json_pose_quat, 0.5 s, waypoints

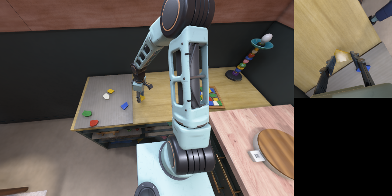R 462 129 900, 0 1 -100, -93 38 0, 59. Base. Head -6 54. Camera -8 128 1541, 58 -6 -81, -10 -100 0
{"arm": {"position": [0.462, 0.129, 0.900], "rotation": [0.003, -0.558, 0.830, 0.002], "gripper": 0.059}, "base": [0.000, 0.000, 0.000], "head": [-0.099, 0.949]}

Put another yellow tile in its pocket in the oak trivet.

{"arm": {"position": [0.503, -0.068, 0.900], "rotation": [0.000, -0.302, 0.953, 0.000], "gripper": 0.050}, "head": [-0.101, 0.946]}
